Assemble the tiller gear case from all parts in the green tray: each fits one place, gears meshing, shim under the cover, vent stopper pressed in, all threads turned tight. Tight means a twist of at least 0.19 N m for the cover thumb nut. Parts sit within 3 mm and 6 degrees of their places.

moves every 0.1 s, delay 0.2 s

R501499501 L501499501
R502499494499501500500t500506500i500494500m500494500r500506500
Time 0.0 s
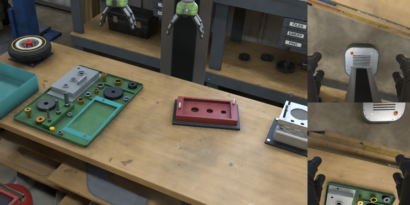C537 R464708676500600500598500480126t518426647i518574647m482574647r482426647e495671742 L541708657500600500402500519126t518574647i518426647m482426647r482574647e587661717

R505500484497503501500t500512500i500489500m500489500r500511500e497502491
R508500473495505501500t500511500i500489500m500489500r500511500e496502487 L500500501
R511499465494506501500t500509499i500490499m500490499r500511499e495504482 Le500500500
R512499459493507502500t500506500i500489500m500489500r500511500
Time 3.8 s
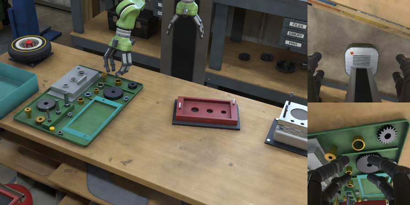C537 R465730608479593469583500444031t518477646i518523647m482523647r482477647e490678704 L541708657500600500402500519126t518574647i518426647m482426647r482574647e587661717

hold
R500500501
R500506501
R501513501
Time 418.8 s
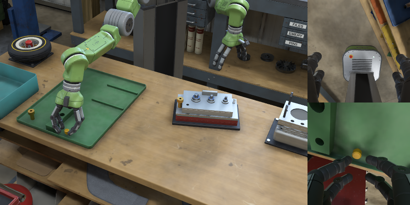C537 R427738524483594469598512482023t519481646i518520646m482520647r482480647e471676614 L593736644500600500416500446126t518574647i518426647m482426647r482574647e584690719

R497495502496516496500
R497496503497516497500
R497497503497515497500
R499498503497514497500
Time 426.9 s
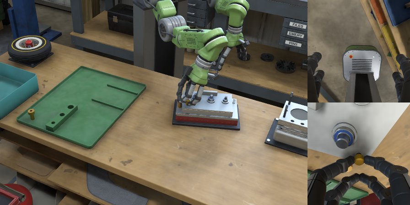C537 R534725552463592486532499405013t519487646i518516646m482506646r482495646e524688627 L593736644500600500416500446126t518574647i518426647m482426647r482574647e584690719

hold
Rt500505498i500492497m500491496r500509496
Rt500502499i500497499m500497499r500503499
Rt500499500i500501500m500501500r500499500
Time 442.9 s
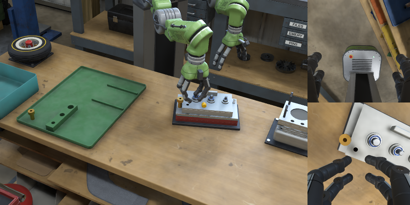C537 R541717548500600500595500530023t518480647i518519647m482520647r482481647e519675618 L593736644500600500416500446126t518574647i518426647m482426647r482574647e584690719

R524496495500510500500
R521496496499509500500
R513497498499505500500
hold
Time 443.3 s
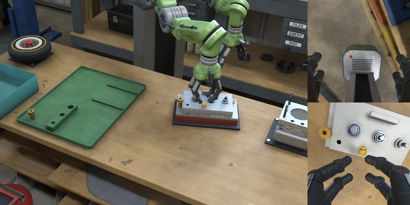C537 R552716544500600501599500516023t518480647i518519647m482520647r482481647e525671614 L593736644500600500416500446126t518574647i518426647m482426647r482574647e584690719

hold
hold
hold
hold
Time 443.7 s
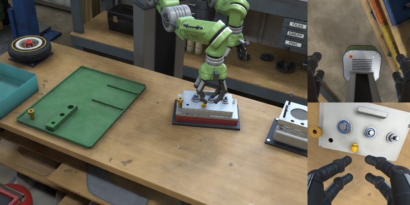C537 R556715544499600500599501511023t518480647i518519647m482520647r482481647e526670613 L593736644500600500416500446126t518574647i518426647m482426647r482574647e584690719

R500499501
hold
R499499501
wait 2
R498504502504502500500
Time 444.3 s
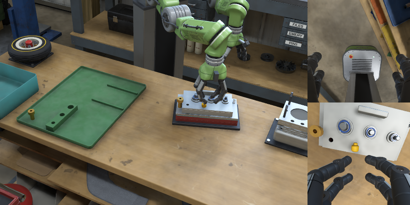C537 R556715543500600500599500511023t518480647i518519647m482520647r482481647e526670613 L593736644500600500416500446126t518574647i518426647m482426647r482574647e584690719

R497509502509504500500
R496512502511505501500
R495512502511505501500
R495511502511504501500
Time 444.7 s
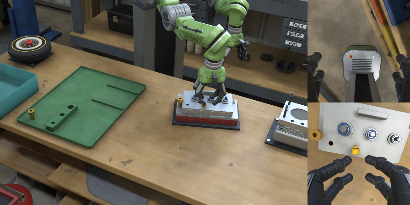C537 R555718544500600508600500508023t518480647i518519647m482520647r482481647e526668610 L593736644500600500416500446126t518574647i518426647m482426647r482574647e584690719

R495510502510504500500
R497505503506503500500
R499501503
hold
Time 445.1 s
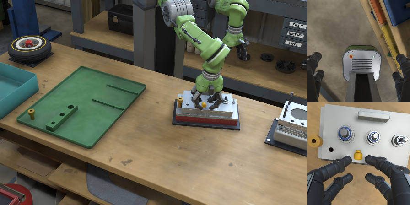C537 R553723544500597524600500501023t518480647i518519647m482520647r482481647e526660603 L593736644500600500416500446126t518574647i518426647m482426647r482574647e584690719

hold
hold
hold
hold
R500498503
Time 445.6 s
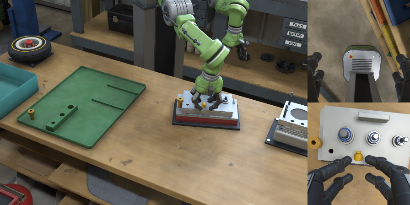C537 R553723545500597524600500501023t518480647i518519647m482520647r482481647e526658602 L593736644500600500416500446126t518574647i518426647m482426647r482574647e584690719

hold
hold
hold
R499505502500501500500
R498510503500502500500
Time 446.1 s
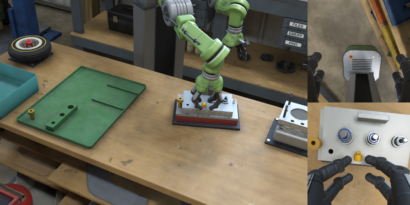C537 R553723545500597524600500501023t518480647i518519647m482520647r482481647e526659603 L593736644500600500416500446126t518574647i518426647m482426647r482574647e584690719

R498510503500502500500
R499508502
R500506502
R500504502
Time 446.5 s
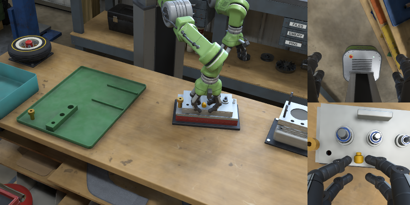C537 R553726545500597524600500499023t518480647i518519647m482520647r482481647e526660603 L593736644500600500416500446126t518574647i518426647m482426647r482574647e584690719

R500501502
Ri500501500
hold
Rt500503500i500497500m500497500r500503500
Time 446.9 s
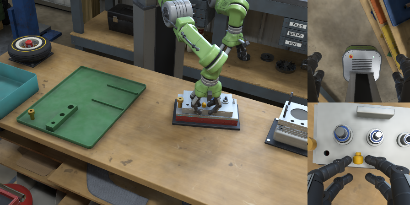C537 R553729545501597524600500499022t518480647i518518647m482520647r482481647e526660603 L593736644500600500416500446126t518574647i518426647m482426647r482574647e584690719

Rt500505500i500495500m500495500r500505500
Rt500505500m500495500r500505500
Rt500505500i500495500m500495500r500505500
Rt500500499i500499500m500495500r500505500
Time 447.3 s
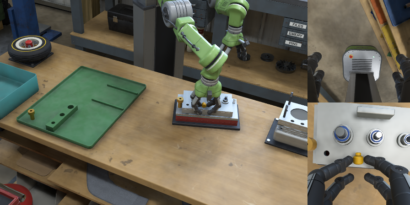C537 R553729545501597524600500499017t518484647i518516647m482517647r482484647e526660603 L593736644500600500416500446126t518574647i518426647m482426647r482574647e584690719

Rm500495500r500505500
Rm500495500r500505500
Rm500495500r500505500
Rt500500501m500494500r500505500
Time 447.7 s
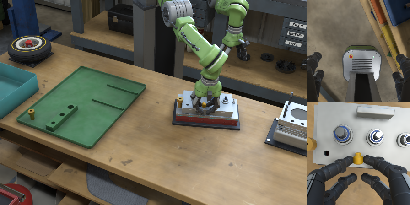C537 R553729545501597524600500499016t518483646i518516647m482511647r482489647e526660603 L593736644500600500416500446126t518574647i518426647m482426647r482574647e584690719

Rt500501500i500497499m500498499r500502499
Rt500504499i500492498m500494497r500506497
Rt500508497i500487495m500490494r500511494
hold
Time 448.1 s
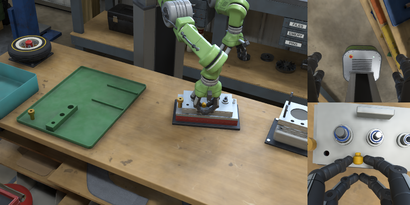C537 R553729545501597524600500499016t518483647i518515647m482507647r482493647e526660603 L593736644500600500416500446126t518574647i518426647m482426647r482574647e584690719

Rt500509497m500490495r500511495
Rt500508497
hold
Rt500507498i500491497m500492497r500508497
Rt500503499i500496499m500496499r500504499
R500497502
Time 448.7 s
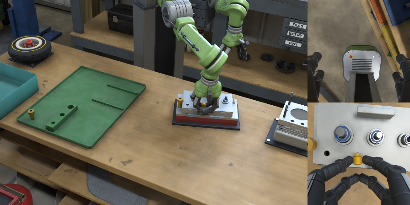C537 R553729545500597524600500499013t518484646i518513646m482506645r482494646e526660603 L593736644500600500416500446126t518574647i518426647m482426647r482574647e584690719

R499495502t500504498
R499491501
R500488501499501500500t500504499
R500485503493501501500
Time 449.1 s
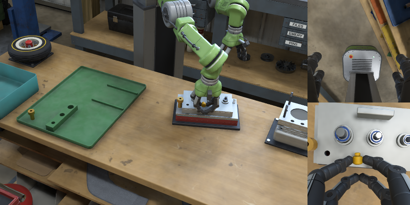C537 R553728545501597524600500499014t518484646i518514647m482507646r482494646e526661603 L593736644500600500416500446126t518574647i518426647m482426647r482574647e584690719

R500483505486501502500
R499483506483502502500i500494498r500505498
R498484506482502502500t500505498i500493497m500494497r500506497
R498487508482502502500t500506498i500492497m500493497r500507497
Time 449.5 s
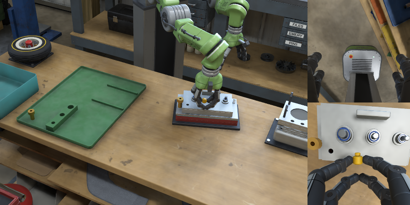C537 R553722545499599511600501497014t518484647i518514647m482507646r482494646e526667608 L593736644500600500416500446126t518574647i518426647m482426647r482574647e584690719

R497490510482502502500t500507497i500491496m500492496r500508496
R495491513482502502500t500508497i500490496m500491496r500509496
R494493515482502503500i500488496m500490495r500510495
R493495517483503503500t500508497
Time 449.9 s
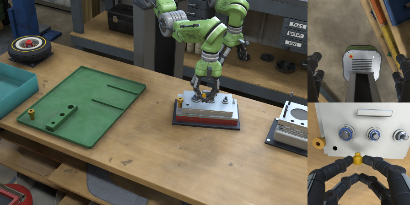C537 R552717547497599488600503494014t518484646i518513646m482506646r482494646e524680621 L593736644500600500416500446126t518574647i518426647m482426647r482574647e584690719

R492497519483503502500
R492497520482502502500
R491498521482502502500
R490499522482502502500
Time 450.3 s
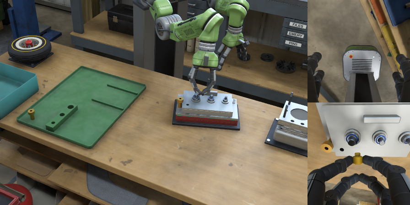C537 R549715554492592461599504489013t518484646i518513647m482506646r482494646e521691636 L593736644500600500416500446126t518574647i518426647m482426647r482574647e584690719

R490500522482502502500
R491500521482503503500
R492500520482503503500
R492502520482502502500
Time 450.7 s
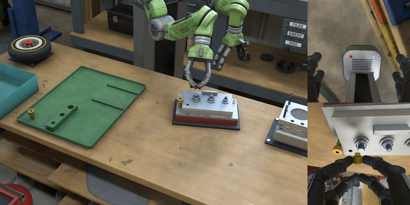C537 R545714562487578439599505485013t518484646i518513647m482506646r482494646e515701654 L593736644500600500416500446126t518574647i518426647m482426647r482574647e584690718

R493504518482502502500
R494506516482502502500
R495507514482502502500
R496509511482502502500
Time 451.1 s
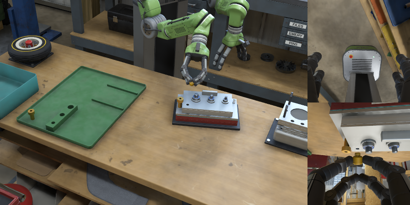C537 R542714569482559422598504481013t518484646i518513647m482506646r482494646e506706669 L593736644500600500416500446126t518574647i518426647m482426647r482574647e584690718

R497511509482502502500
R499512507481502502500
R500512505482502502500t500507497i500490496m500492496r500508496
R501512503489501501500i500489496m500490496r500509496
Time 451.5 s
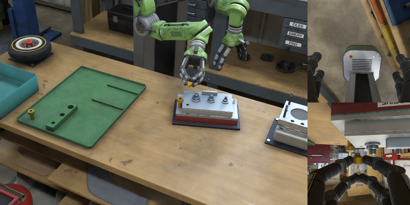C537 R541717573478540411597503477013t518484646i518513647m482506646r482494646e497708677 L593736644500600500416500446126t518574647i518426647m482426647r482574647e584690718

R500512502t500505498i500493497m500494497r500506497
Rt500503499i500495498m500496499r500504499
R499502501
hold
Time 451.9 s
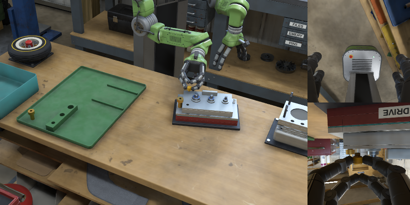C537 R541722574476524406597501475013t518484646i518513647m482506646r482494646e495709679 L593736644500600500416500446126t518574647i518426647m482426647r482574647e584690718

Rt500504499
hold
hold
R500499500
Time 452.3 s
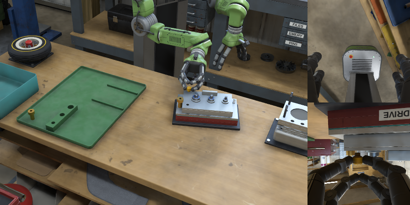C537 R541722574476524406597501475014t518483647i518514647m482507646r482494646e495709679 L593736644500600500416500446126t518574647i518426647m482426647r482574647e584690718

hold
hold
hold
R499501500
R499502500
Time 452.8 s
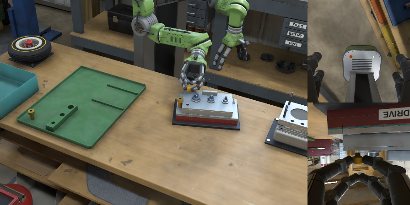C537 R541722574476524406597501475014t518484647i518514647m482507646r482494646e495709679 L593736644500600500416500446126t518574647i518426647m482426647r482574647e584690718

R500503501
Rt500503499i500496499m500497499r500503499
R500501501t500501500i500499500m500499500r500501500
R499500501t500499500i500501500m500501500r500499500
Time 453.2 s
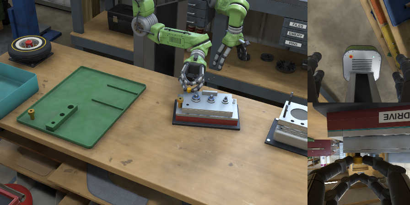C537 R541723573476524406597501475014t518484647i518514647m482507646r482494646e495709679 L593736644500600500416500446126t518574647i518426647m482426647r482574647e584690718

Rt500499500i500501500m500501500r500499500
Rt500498500i500502500m500502500r500498500
Rt500497500i500502500m500503500r500497500
Rt500494500i500505500m500507500r500493500
Rt500496500i500505500m500512500r500488500
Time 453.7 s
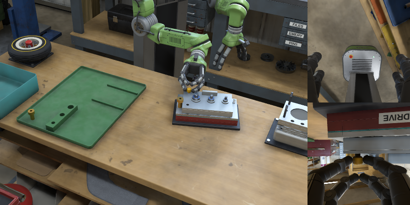C537 R541724573476524406597501475017t518482647i518515647m482508647r482492647e495709679 L593736644500600500416500446126t518574647i518426647m482426647r482574647e584690718

Rt500499500
Rt500502500
hold
hold
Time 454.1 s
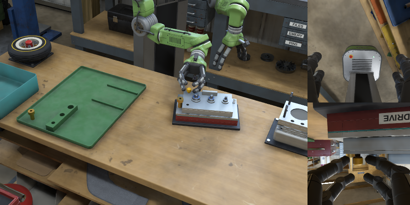C537 R541724573476524406597501475027t518477647i518520647m482518647r482482647e495709679 L593736644500600500416500446126t518574647i518426647m482426647r482574647e584690718

R500497501r500499500
R500493501
R499489501
R499486501501500499500
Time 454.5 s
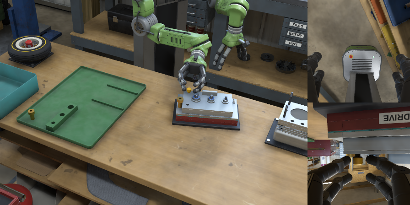C537 R541724573476524406597501475026t518479647i518521647m482521647r482480647e495709679 L593736644500600500416500446126t518574647i518426647m482426647r482574647e584690718

R499486499506502497500
R498487498512505494500
R499489497516506492500
R499492497517506492500t500502499i500498499m500498499r500502499
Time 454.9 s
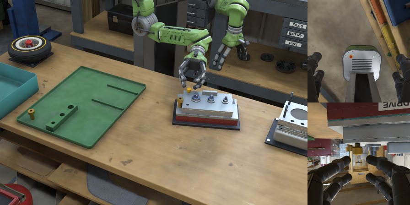C537 R541719573476526406597500475026t518479647i518521647m482521647r482479647e495709679 L593736644500600500416500446126t518574647i518426647m482426647r482574647e584690718

R498494497517506492500t500501500i500499500m500499500r500501500
R497495498517506492500t500501500i500499500r500501500
R498496498517506491500
R498497497517506492500
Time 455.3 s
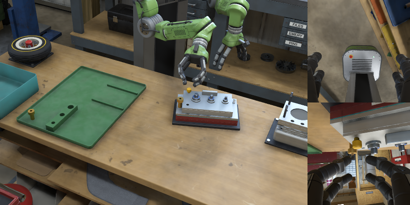C537 R540716572473551418594495466024t518480646i518520647m482520646r482480646e503708673 L593736644500600500416500446126t518574647i518426647m482426647r482574647e584690718

R498498497517505492500
R498499497516505492500
R498500497517506492500
R497499497517506492500
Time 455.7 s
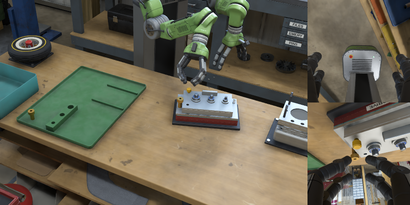C537 R539716571475572435590493457023t518480647i518520647m482520647r482480647e510705664 L593736644500600500416500446126t518574647i518426647m482426647r482574647e584690718

R497499497517506492500
R497500498517506492500
R498500498516506491500
R498500497516506491500
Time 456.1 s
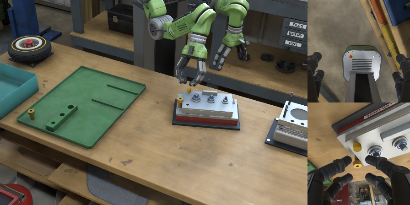C537 R538716570481588456585493448023t518480647i518520647m482520647r482480647e514700654 L593736644500600500416500446126t518574647i518426647m482426647r482574647e584690718

R497501498517505492500
R497502498517505492500
R497503498516506492500
R498502499515505492500
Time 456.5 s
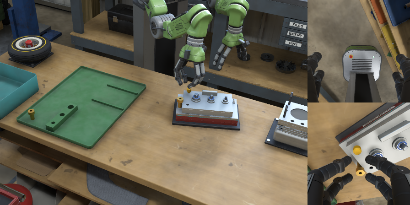C537 R538717570490597479580496440023t518480647i518520647m482520647r482480647e515693644 L593736644500600500416500446126t518574647i518426647m482426647r482574647e584690718

R498501501510503495500
hold
hold
hold
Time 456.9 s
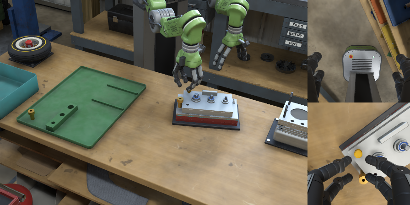C537 R537718569499600499576500435023t518480647i518520647m482520647r482480647e513684637 L593736644500600500416500446126t518574647i518426647m482426647r482574647e584690718

R500499501
R500500501
R500507501
R501514501e499507503 Le500501499
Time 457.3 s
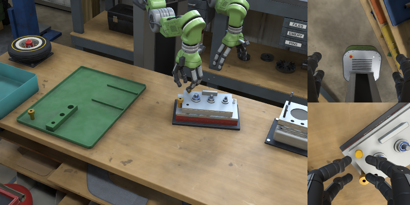C537 R537718570500600500575500434023t518480647i518520647m482520647r482480647e513684637 L593736644500600500416500446126t518574647i518426647m482426647r482574647e584690718

R501515501e499507503
R500512501e499506502
R500508501499500499500e499505502
R500506501e499502501
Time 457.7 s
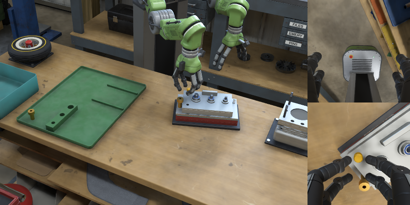C537 R537724570500600500575500434023t518480647i518520647m482520647r482480647e513686638 L593736644500600500416500446126t518574647i518426647m482426647r482574647e584691718

Re499501500
hold
hold
Rt500503500i500497500m500497500r500503500
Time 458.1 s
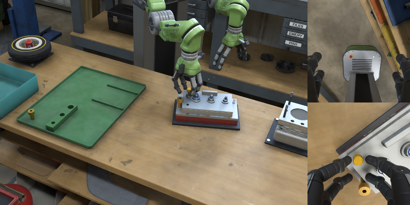C537 R538726569500600500575499434023t518480647i518520647m482520647r482480647e513687639 L593736644500600500416500446126t518574647i518426647m482426647r482574647e584691718

Rt500505500i500494500m500495500r500505500
Rt500505500m500495500r500505500
Rt500505500i500494500m500495500r500505500
Rt500501500i500499500m500495500r500505500
Rt500500499m500495500r500505500
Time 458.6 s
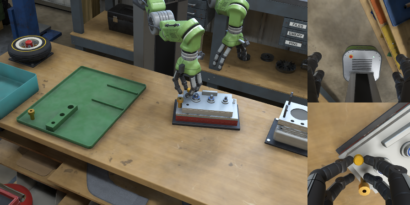C537 R537726569501600500575499434016t518484647i518516647m482515647r482485647e513687639 L593736644500600500416500446126t518574647i518426647m482426647r482574647e584691718

Rm500494500r500505500
Ri500499499m500494500r500505500
Rm500494500r500505500
Ri500496499m500498499r500502499
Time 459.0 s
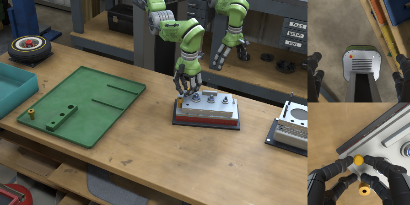C537 R537726569501600500575499434016t518484647i518516647m482510647r482490647e513687639 L593736644500600500416500446126t518574647i518426647m482426647r482574647e584691718

Rt500505499i500491497m500495497r500505497
Rt500508497i500487495m500490494r500510494
Rt500509497m500490495r500510495
Ri500488496r500510496
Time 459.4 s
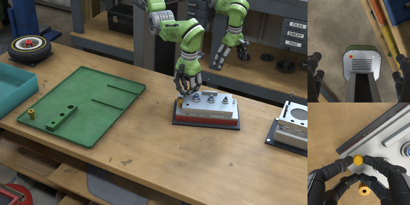C537 R537726569501600500575499434014t518484647i518514647m482506646r482493646e513687639 L593736644500600500416500446126t518574647i518426647m482426647r482574647e584691718

Rm500490496
hold
hold
R500497501
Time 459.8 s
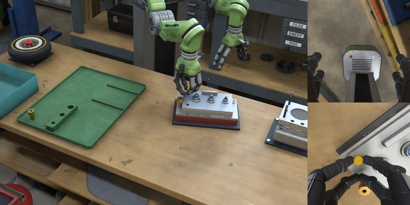C537 R537726569500600500575499434013t518485646i518514647m482506646r482494646e513687639 L593736644500600500416500446126t518574647i518426647m482426647r482574647e584691718

R500495501
R500492502
R500490502
R500488501
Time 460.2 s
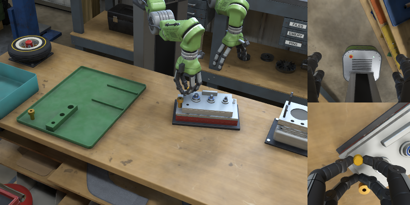C537 R537725569500600499575499434013t518485646i518514647m482505646r482494646e513687639 L593736644500600500416500446126t518574647i518426647m482426647r482574647e584691718

R499488500
R500489499500498500500
R500492498500495500500
R501494495500492500500
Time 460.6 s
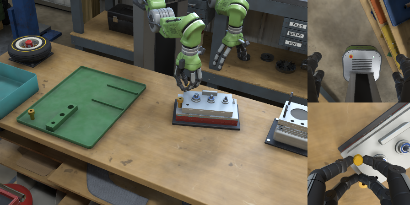C537 R537721569501600499576499434013t518485646i518514647m482505646r482494646e513684638 L593736644500600500416500446126t518574647i518426647m482426647r482574647e584691718

R501496494500490500500
R501497492500487500500
R501498490500484501500
R502498489500482500500
